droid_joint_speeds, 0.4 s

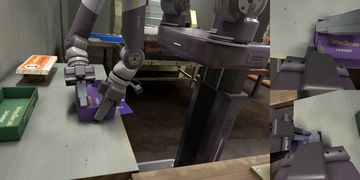R joints -19 75 -1 82 -103 -45 38, 468 115 64, -11 70 -71, 99 8 -7, 0. L joints -14 38 52 95 12 -29 3, 418 124 25, 41 0 -91, 1 -100 1, 11. Torso joints 806. Base. Camera 472 639 357, -28 -87 -41, -96 26 11

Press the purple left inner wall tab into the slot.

[0.00, 0.03, 0.00, -0.03, 0.00, 0.00, 0.00, 1.00, 0.00, 0.02, 0.01, -0.02, 0.01, -0.02, 0.01, 0.92, 0.000, 0.000, 0.000, 0.000]
